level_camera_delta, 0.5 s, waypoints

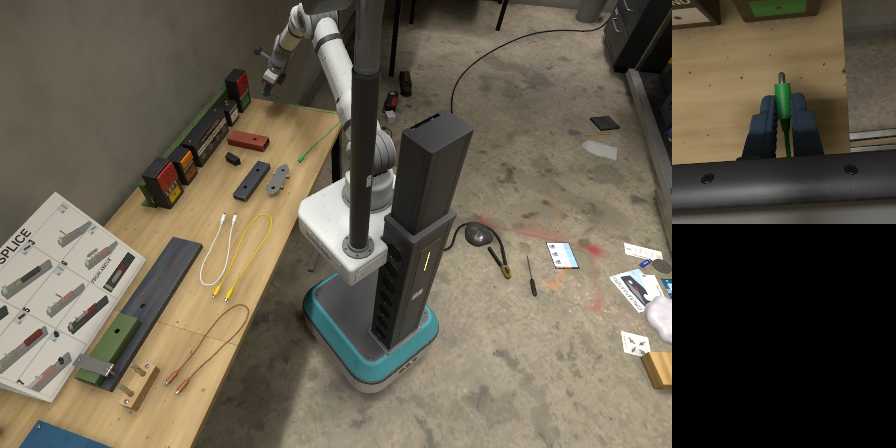R -296 892 1428, -44 89 12, 28 1 96, 11. Base. Camera 985, -1 77 63, 100 2 0

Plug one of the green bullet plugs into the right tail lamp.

R460551511501500500489 B501500500
